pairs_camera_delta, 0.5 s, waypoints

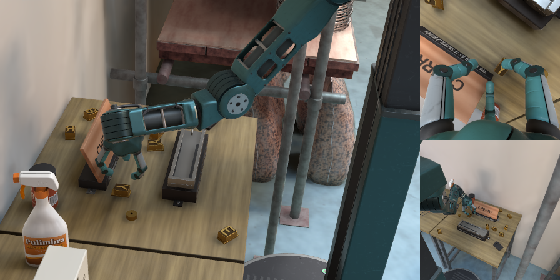R -213 67 1626, -10 65 75, -11 75 -66, 52, tips 0 -34 153, 29 17 153, -30 17 153. Camera 1791, 6 -83 -56

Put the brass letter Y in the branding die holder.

position x=-3 y=+10 z=-4 rotation rx=-4.4 ry=+1.7 rz=-2.9 grip=+1 thumb thumb_x=+0 thumb_y=+0 thumb_z=+0 index index_x=+1 index_y=+0 index_z=+0 middle middle_x=+0 middle_y=+0 middle_z=+0
